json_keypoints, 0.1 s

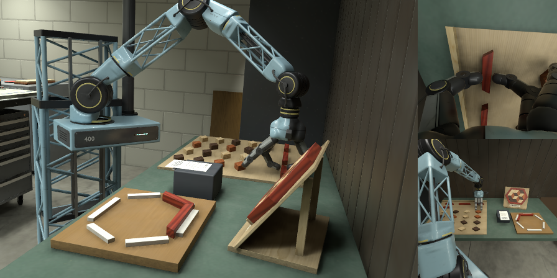R 667 407 26, 0 0 -100, -79 -62 0, 18, tips 0 -21 158, 30 124 157, 0 20 160, -30 124 157. Base. Camera 1388 -509 361, -76 62 -21, 62 78 6
{"arm": {"points": [666.7, 407.1, 146.1, 681.5, 418.7, 26.1, 651.7, 395.4, 26.1], "thumb": [0.0, -21.5, 158.0], "index": [30.3, 124.1, 157.2], "middle": [0.0, 19.7, 159.9], "ring": [-30.3, 124.2, 157.3]}, "base": [0.0, 0.0, 0.000]}

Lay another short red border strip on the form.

{"arm": {"points": [666.2, 407.5, 146.4, 681.0, 418.7, 26.4, 652.1, 396.1, 26.4], "thumb": [0.0, -20.4, 158.0], "index": [30.3, 124.4, 156.9], "middle": [0.0, 18.7, 159.9], "ring": [-30.3, 124.3, 157.3]}, "base": [-0.1, 0.0, 0.000]}
